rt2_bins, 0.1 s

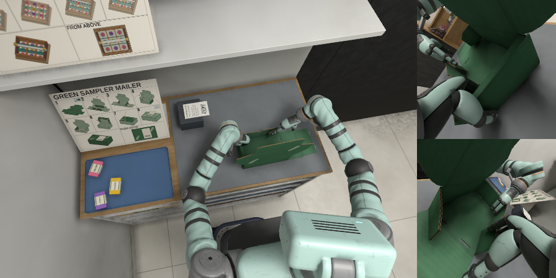R 545 -196 59, 0 4 -100, -3 100 4, 60, tips 13 -11 103, 14 88 104, 6 37 62. L 528 13 24, 9 19 -98, -4 98 18, 14, tips 13 -25 104, 17 -50 104, 3 -52 105. Base. Camera 164 220 1060, 37 -7 -93, -18 -98 0

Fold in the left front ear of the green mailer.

0 119 121 133 128 128 128 59 128 128 128 128 128 128 128 128 128 128 128 128 128 128 128 255 128 128 128 128 128 128 128 128 128 128 128 128
